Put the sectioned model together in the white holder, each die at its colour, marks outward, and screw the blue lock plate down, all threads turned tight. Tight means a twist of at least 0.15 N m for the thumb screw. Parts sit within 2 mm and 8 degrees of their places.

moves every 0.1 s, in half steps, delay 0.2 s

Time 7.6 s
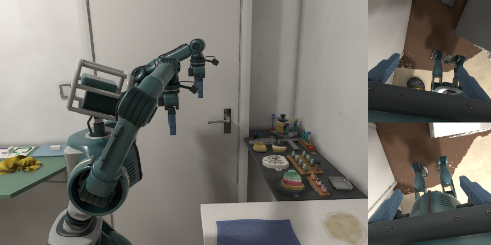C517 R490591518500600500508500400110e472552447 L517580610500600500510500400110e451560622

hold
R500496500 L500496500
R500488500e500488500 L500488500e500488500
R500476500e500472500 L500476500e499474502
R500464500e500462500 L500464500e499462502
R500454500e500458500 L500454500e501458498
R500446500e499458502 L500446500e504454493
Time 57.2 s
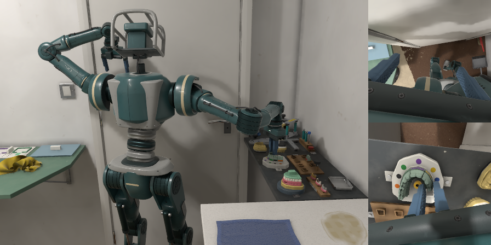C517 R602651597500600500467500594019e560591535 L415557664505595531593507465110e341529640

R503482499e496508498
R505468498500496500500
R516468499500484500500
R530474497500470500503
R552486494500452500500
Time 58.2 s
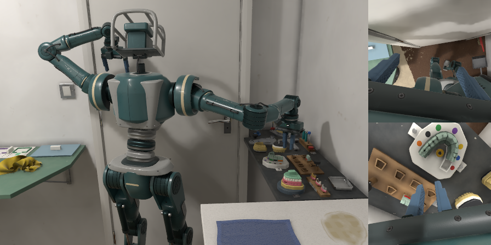C517 R620644595499600500421499561024e567588541 L415557664505595531593507465110e341529640

R571504491499434497500
R553510492499450497500
R533520496499468497500
R516524499500484500500
R507516499500494500500
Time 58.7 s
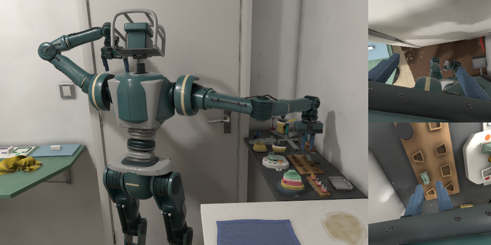C517 R640645592500600500400500504024e576583553 L415557664505595531593507465110e341529640

R503506499
hold
hold
R500510500
R500522500
R500524500
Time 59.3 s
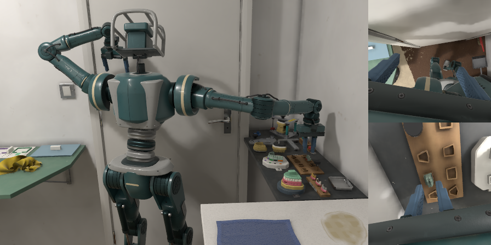C517 R641648592500600500400500499024e577583555 L414557664505595531593507465110e341529640

R500518500e499508502
R500512500
R500508500500500500476
hold
hold
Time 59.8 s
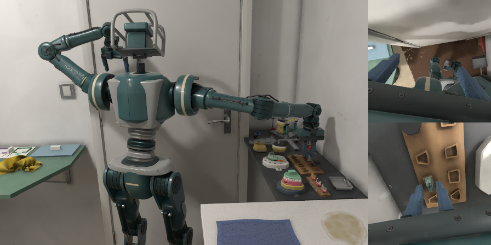C517 R641653592500600500400500499024e577584555 L415557664505595531593507465110e341528640

hold
hold
hold
R500498500
R500480500
R498460499
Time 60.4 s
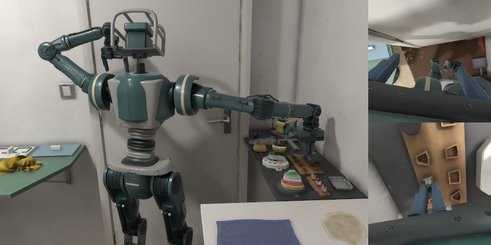C517 R641654592500600500400500499010e577584556 L415557664505595531593507465110e341529640

R496446500500504500500
R492442503500510500500
R483458503500522500500
R471476506500536500500
R456490507500554500500e482516473
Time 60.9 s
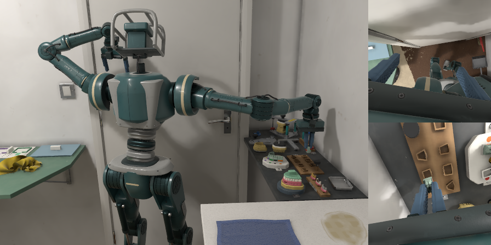C517 R640641592500600500400500505010e576583553 L414557664505595531593507465110e341528640

R444498510499568502500e476518468
R436500513502578501500e476516468
R434500512502584501500e477514471
R434500512502584501500e476514472
R434500512499582502500e477514475
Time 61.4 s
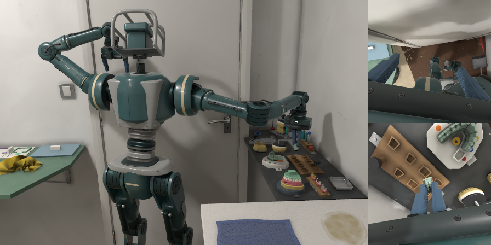C517 R625639595501600500421500561010e571587546 L415557664505595531593507465110e341529640

R439500510499576502500e482510482
R451504509501564503500e485510486
R465514507502544501500e487510489
R478526505500526500500
R488532501500512500500
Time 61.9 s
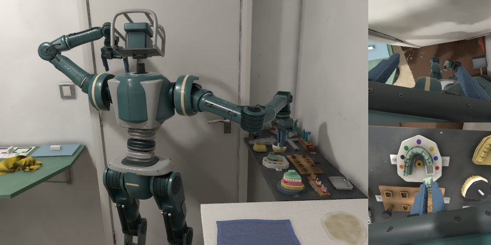C517 R610640598500600500477500597010e565590539 L414557664505595531593507465110e341529640

R496534500
R498522499
R500508500
hold
hold
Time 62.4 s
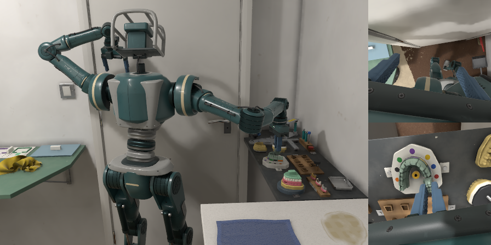C517 R607647598500600500485500599010e563591538 L415557664505595531593507465110e341529640

R500506500
R498512499
hold
R498502499
R497504501
R500508500
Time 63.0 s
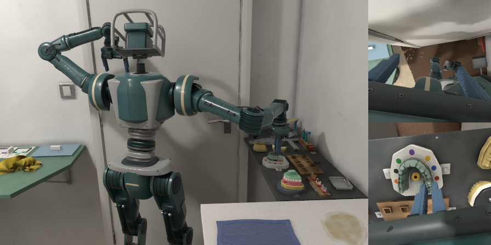C517 R607649598500600500485500599010e563591538 L415557664505595531593507465110e341529640

R500510500
R500508500
hold
hold
R500502500500500500510
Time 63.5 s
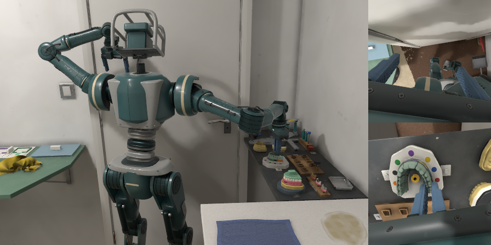C517 R607651598500600500485500599010e563591538 L415557664505595531593507465110e341529640

R500502500500500500509e499508502
hold
hold
R500488500
R500468500
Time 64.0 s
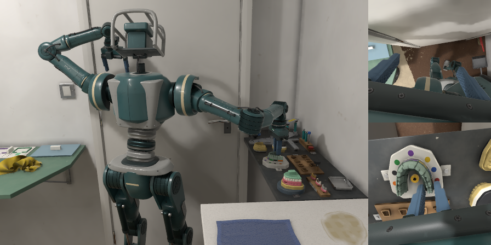C517 R607651598500600500485500599019e563592538 L415557664505595531593507465110e341529640

R499454502
R500452509
R499460520e514498513
R501470530
R501480543502498501500
